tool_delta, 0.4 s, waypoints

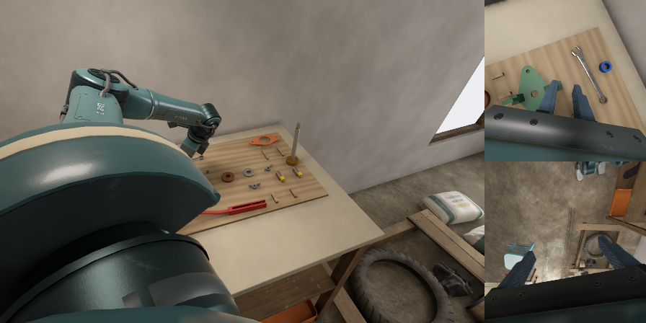R 489 187 -205, 0 100 0, -58 0 81, 110. L -200 516 626, -49 86 14, 28 0 96, 26. Base. Head 54 40. Camera 616, 0 64 76, 100 0 0

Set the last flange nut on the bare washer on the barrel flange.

R500500500 L429546505500501499500 B500500500 E500500
